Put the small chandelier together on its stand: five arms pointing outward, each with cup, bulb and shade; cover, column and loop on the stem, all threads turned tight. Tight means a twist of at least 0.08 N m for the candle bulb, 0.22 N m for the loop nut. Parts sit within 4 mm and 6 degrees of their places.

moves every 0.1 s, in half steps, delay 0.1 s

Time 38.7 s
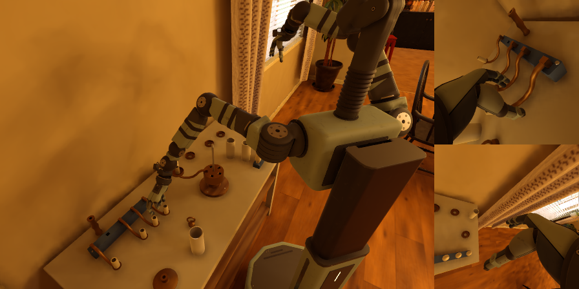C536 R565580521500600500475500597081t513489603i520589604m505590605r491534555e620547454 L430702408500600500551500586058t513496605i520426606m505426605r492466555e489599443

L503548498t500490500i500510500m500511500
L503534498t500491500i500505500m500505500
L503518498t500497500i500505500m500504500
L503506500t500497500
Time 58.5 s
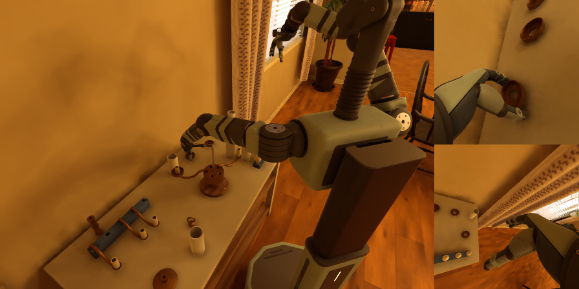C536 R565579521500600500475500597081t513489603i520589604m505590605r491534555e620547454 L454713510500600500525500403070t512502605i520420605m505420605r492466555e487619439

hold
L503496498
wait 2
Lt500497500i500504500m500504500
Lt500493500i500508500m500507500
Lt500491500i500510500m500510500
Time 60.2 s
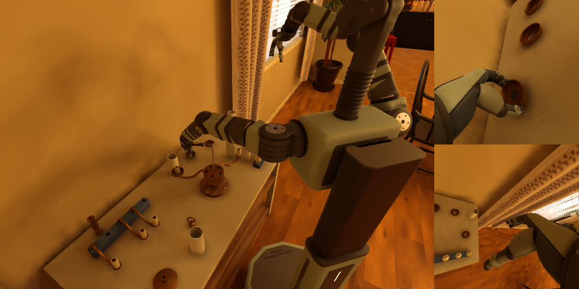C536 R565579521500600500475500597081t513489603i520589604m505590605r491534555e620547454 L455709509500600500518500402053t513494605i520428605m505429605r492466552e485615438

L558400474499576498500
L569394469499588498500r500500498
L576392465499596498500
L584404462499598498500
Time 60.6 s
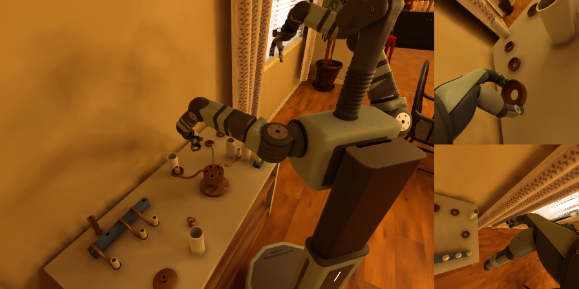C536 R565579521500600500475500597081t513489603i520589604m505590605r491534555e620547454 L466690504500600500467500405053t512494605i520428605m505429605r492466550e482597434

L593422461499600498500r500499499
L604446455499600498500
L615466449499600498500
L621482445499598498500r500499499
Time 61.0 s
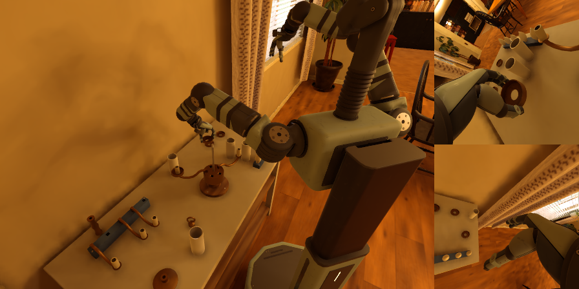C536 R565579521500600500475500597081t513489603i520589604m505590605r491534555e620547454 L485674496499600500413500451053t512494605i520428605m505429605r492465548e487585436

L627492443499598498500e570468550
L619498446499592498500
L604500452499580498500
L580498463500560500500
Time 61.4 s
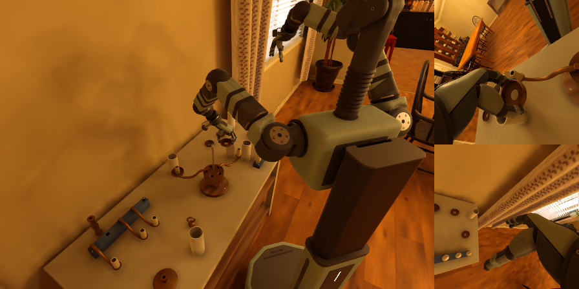C536 R565579521500600500475500597081t513489603i520589604m505590605r491534555e620546454 L509672484500600500402500518053t512494605i520428605m505429605r492464547e501577446

L551498475500538500500
L529498486500522500500
L514500492497512500500
L506498495
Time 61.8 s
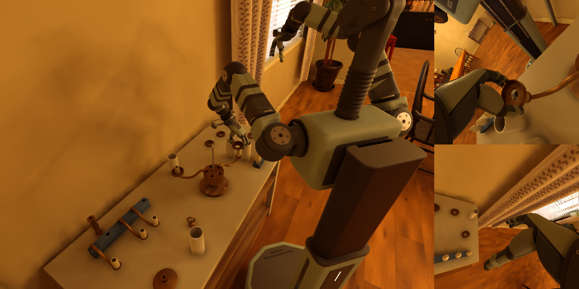C536 R565579521500600500475500597081t513489603i520589604m505590605r491534555e620546454 L522672479500600501413500549053t512494605i520428605m505429605r492464547e514574451

L503498498500502500500
L503498498
hold
hold
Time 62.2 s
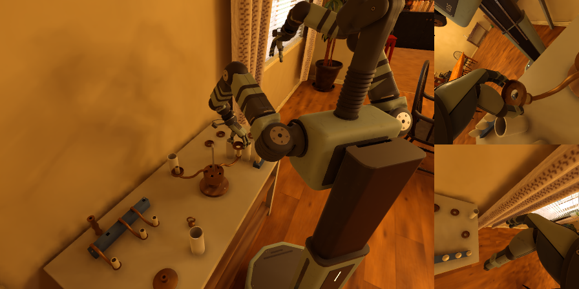C536 R565579521500600500475500597081t513489603i520589604m505590605r491534555e620546454 L522672479500600500414500551053t512494605i520428605m505429605r492464547e515574452

hold
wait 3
L503500498
hold
hold
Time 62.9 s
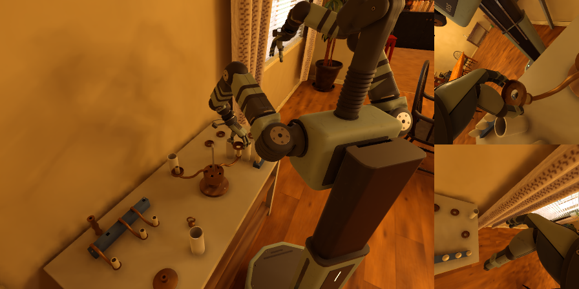C536 R565579521500600500475500597081t513489603i520589604m505590605r491534555e620546454 L522672479500600500414500551053t512494605i520428605m505429605r492464547e515574452

hold
L503500498
L504504499501500502500
L507506500
L507508500500500503500
L506508498500500503500
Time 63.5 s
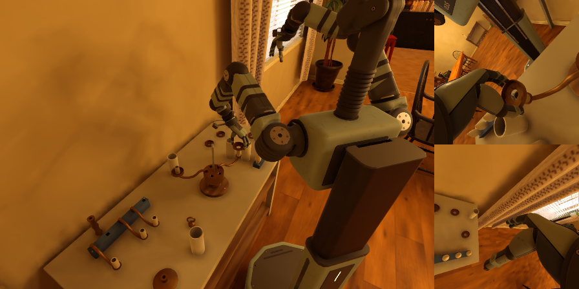C536 R565579521500600500475500597081t513489603i520589604m505590605r491534555e620546454 L523673479499600500414499551053t512494605i520428605m505429605r492464547e515574452

L503508498
L503508498
L503510498
L503510498
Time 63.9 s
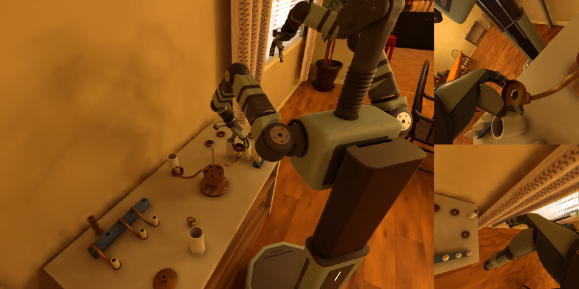C536 R565579521500600500475500597081t513489603i520589604m505590605r491534555e620546454 L523675479498600500414498551053t512494605i520428605m505429605r492464547e516575453

L502510499
L502510499
L503510498
L503510498t503475497
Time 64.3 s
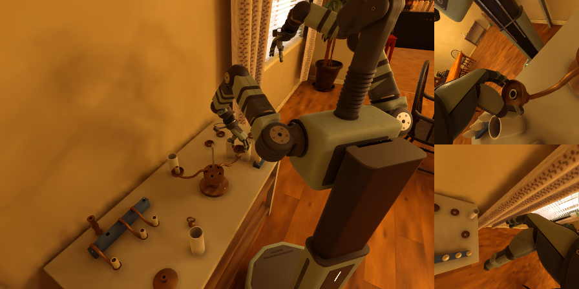C536 R565579521500600500475500597081t513489603i520589604m505590605r491534555e620546454 L523678479498600500414498551053t512494605i520428605m505429605r492464547e516577454

L503510498
L503510498
L502508499
L502508499
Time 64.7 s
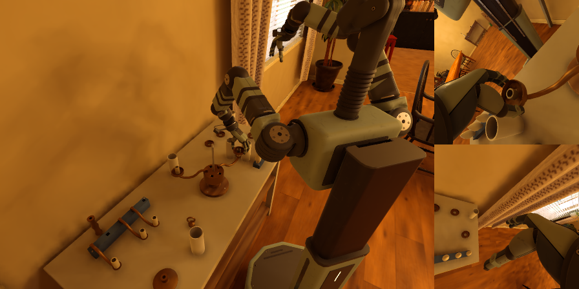C536 R565579521500600500475500597081t513489603i520589604m505590605r491534555e620546454 L523681479498600500414499551053t514494605i520429605m505429605r492464547e516579455

L500510497
L502510496t500474496
L503510498
L503510498
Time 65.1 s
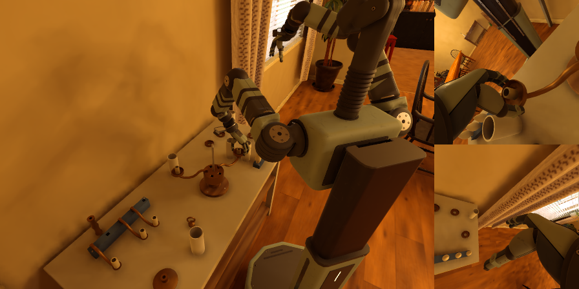C536 R565579521500600500475500597081t513489603i520589604m505590605r491534555e620546454 L523683479498600500414498551053t514494605i520429605m505429605r492464547e516581455

L502508499
L502508499
L503510498
L503510498
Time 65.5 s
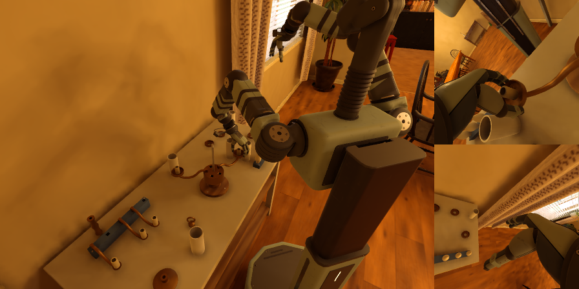C536 R565579521500600500475500597081t513489603i520589604m505590605r491534555e620546454 L523685479498600500414498551053t513494605i520429605m505429605r492464547e516583456

L502498499
hold
hold
hold
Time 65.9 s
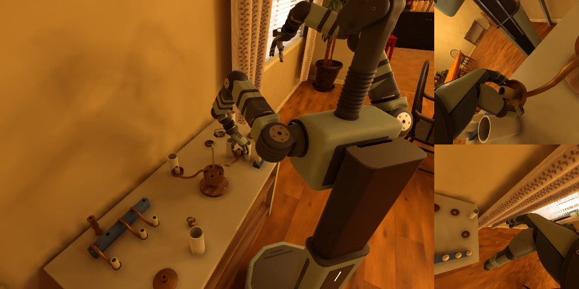C536 R565579521500600500475500597081t513489603i520589604m505590605r491534555e620547454 L523686479498600500414498551053t513494605i520429605m505429605r492464547e516583456

hold
hold
L503498498t501478497i499512499m500510498
L503496498t500491500i499505500m500504500
Lt500501500i500499500m500499500
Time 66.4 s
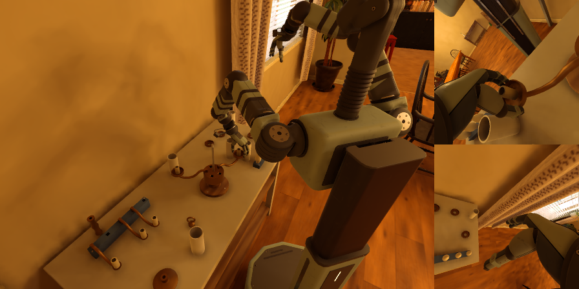C536 R565579521500600500475500597081t513489603i520589604m505590605r491534555e620547454 L523686479498600500414498551053t513494605i520429605m505429605r492464547e516583456

L502494499
L503486498501498502500i500499500m500499500
L503474498500494500500t500500501i500499500m500499500
L502454499500480500500t500502500i500498500m500498500
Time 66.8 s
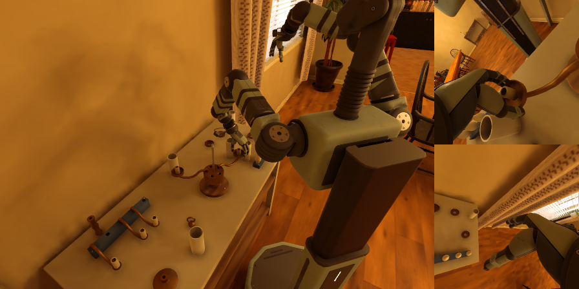C536 R565579521500600500475500597081t513489603i520589604m505590605r491534555e620546454 L523684479498600500414498550057t513497605i520427605m505427605r492464547e516582456

L501434502500462500500t500505500i500494500m500494500r500501502
L507422512500440500500i500494500m500493500r500501504
L513422528500422500500r500502505
L518438551500410500500r500501505
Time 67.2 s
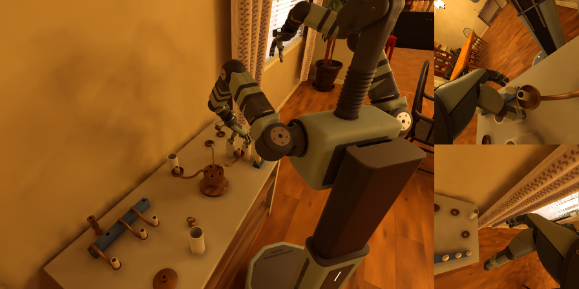C536 R565579521500600500475500597081t513489603i520589604m505590605r491534555e620546454 L524670481498600500402498519068t512501605i520421605m505421605r492465550e512571449

L527458572500402500500r500500504
L542480586500398500500
L555500587501398502500
L567522567501398502500r500500501
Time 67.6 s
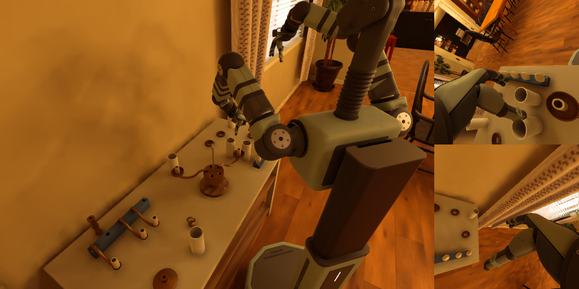C536 R565579521501600500475500597081t513489603i520589604m505590605r491534555e620547454 L530663497499600498414499449069t512502605i520420605m505420605r492466555e510563442

L574538539503398500500
L577554510504402502500
L574566489502410503500
L570570480501418502500
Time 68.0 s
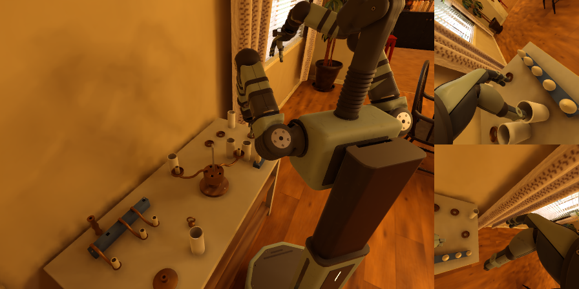C536 R565579521500600500475500597081t513489603i520589604m505590605r491534555e620546454 L545672504500600499470499405069t512502605i520420605m505420605r492466555e524562447

L564566479501426502500e592556543
L550550483503444500500e551558535
L530532487503462500500e519548526
L514516492501478502500e506532515
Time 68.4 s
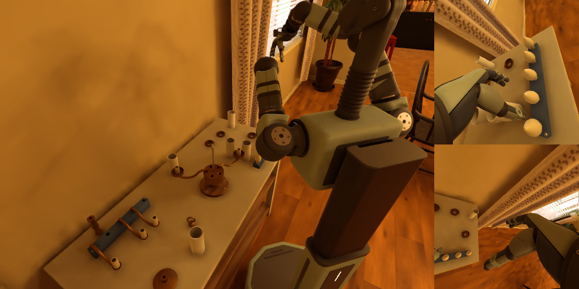C536 R566579521500600500475500597081t513489603i520589604m505590605r491534555e620547454 L557684501501600500517500401069t512502605i520420605m505420605r492466555e542571456

L505508494500490500500e506518508
L502504496500496500500e505508504
Le501504502
hold
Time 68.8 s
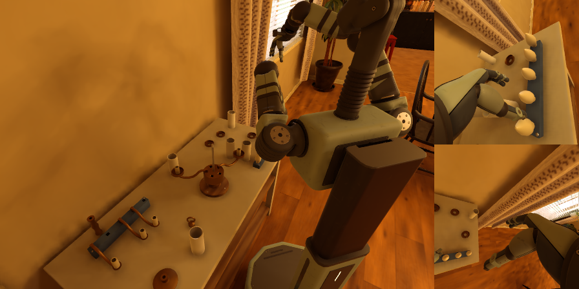C536 R565579521500600500475500597081t513489603i520589604m505590605r491534555e620546454 L558686500500600500525500403069t512502605i520420605m505420605r492466555e543575458

hold
hold
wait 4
L499498498
hold
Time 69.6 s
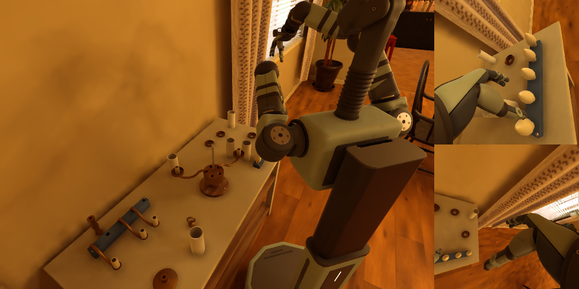C536 R565579521500600500475500597081t513489603i520589604m505590605r491534555e620547454 L558686500500600500525500403069t512502605i520420605m505420605r492466555e543576458

hold
L502508499i500501500e495512506
L503518500t500497500i500504500m500504500e488526511
L502534503501500502500t500493500i500505500m500507500e483544518
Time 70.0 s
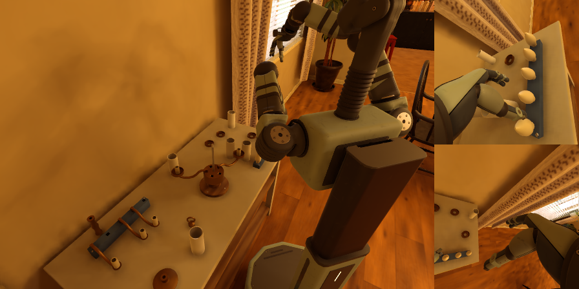C536 R565579521500600500475500597081t513489603i520589604m505590605r491534555e620547454 L558687500500600500525500403069t512502605i520421605m505420605r492466555e543576458

L501548504t500491500i500505500m500505500
L501554502503500500500t500497500i500505500m500505500
L503552498t500497500i500505500m500505500e494556515
L502538496t500499500i500501500m500501500e483546510
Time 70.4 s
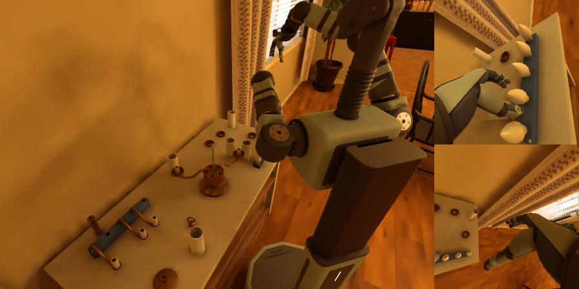C536 R565580521500600500475500597081t513489603i520589604m505590605r491534555e620546454 L559697502500600501525501403055t513495605i520428605m505427605r492466555e542586462

L500522497t500494500i500503500m500502500r500500499e485532506
L500508497t500501500i500501500r500501500
Lt500498500
Lt500493499i500504500m500504499r500500499
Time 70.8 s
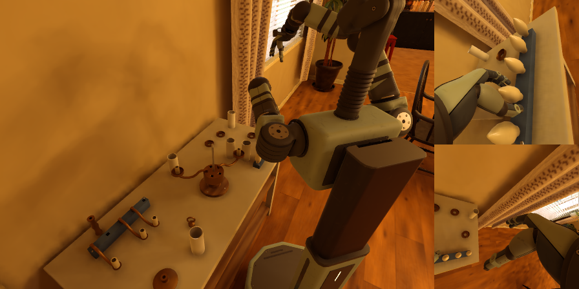C536 R565579521500600500475500597081t513489603i520589604m505590605r491534555e620546454 L559702501500600501525501403050t513492605i520430605m505430605r492466555e539593463

Lt500500499i500501500m500501500r500499500
Lt500501500
Li500498500r500500501
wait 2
Lt500498500i500502500m500502500
Lt500494500i500506500m500505500
Lt500491500i500509500m500509500
Lt500489500i500510500m500510500
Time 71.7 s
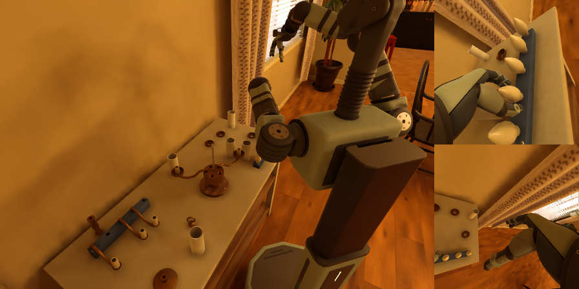C536 R565579521500600500475500597081t513489603i520589604m505590605r491534555e620547454 L559702501500600501525501403041t513488605i520434605m505434605r492466556e539593463

Lt500490500i500505500m500505500
Lt500496500i500505500m500505500
Lt500498499i500502499m500502499
Lt501492498i499505499m500505498r500500498
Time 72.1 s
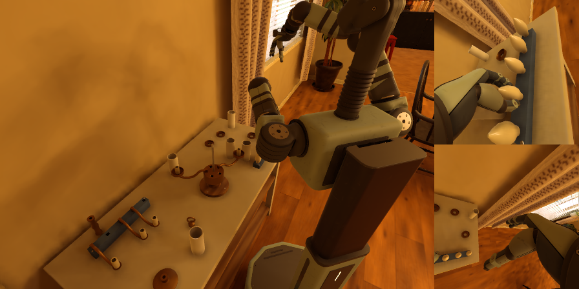C536 R565579521500600500475500597081t513489603i520589604m505590605r491534555e620547454 L559702501500600501525501403027t512480605i520440606m505441606r492466556e539593463

Lt502485496i499507498m500506497
Lt502485496m500506498r500500497
Lt501484496i499509498m500507498
L500488500t501485496r500500498
